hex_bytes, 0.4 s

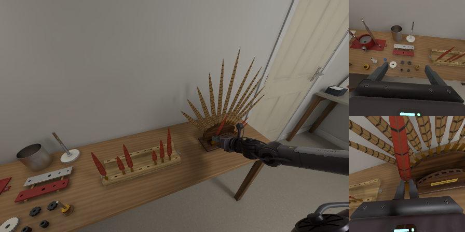R 230 518 511, -41 49 77, 91 24 33, 11. L -507 319 84, -24 70 67, 94 0 34, 100. Base. Head -20 35. Camera 646, 0 58 81, 100 0 0

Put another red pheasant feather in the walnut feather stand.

94BC857A18457FF89CEF78028057FF800800800168800800800800800
